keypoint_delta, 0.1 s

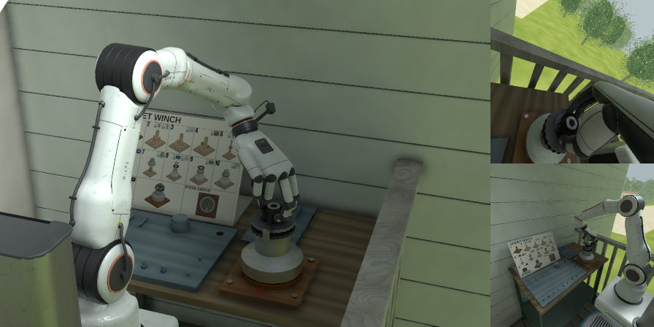R 73 751 1380, 2 100 1, 62 0 -78, 50, tips 22 30 177, 34 101 179, 9 101 177, -15 61 79, -31 60 72. Base. Camera 952, 0 42 91, 100 -1 0

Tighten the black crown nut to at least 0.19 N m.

R502501503531500496463499497t503513498i499492499m500496499r500500500l501500500
